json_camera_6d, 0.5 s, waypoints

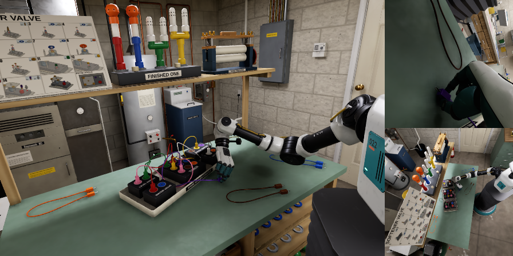R 125 224 963, -34 93 15, 37 28 -89, 3, tips 15 33 124, 16 58 125, 6 44 71, -10 41 63, -21 40 57. Base. Camera 547, -6 -94 -32
{"arm": {"position": [0.125, 0.224, 0.963], "rotation": [0.866, 0.244, 0.437, 0.370, 0.277, -0.887], "gripper": 0.003, "thumb": [0.015, 0.033, 0.124], "index": [0.016, 0.058, 0.125], "middle": [0.006, 0.044, 0.071], "ring": [-0.010, 0.041, 0.063], "little": [-0.021, 0.040, 0.057]}, "base": [0.000, 0.000, 0.000]}

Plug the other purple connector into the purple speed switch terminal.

{"arm": {"position": [0.129, 0.223, 0.958], "rotation": [0.958, 0.260, 0.121, 0.060, 0.229, -0.972], "gripper": 0.000, "thumb": [0.015, 0.036, 0.124], "index": [0.016, 0.055, 0.124], "middle": [0.006, 0.043, 0.070], "ring": [-0.010, 0.041, 0.063], "little": [-0.021, 0.040, 0.057]}, "base": [0.000, 0.000, 0.000]}
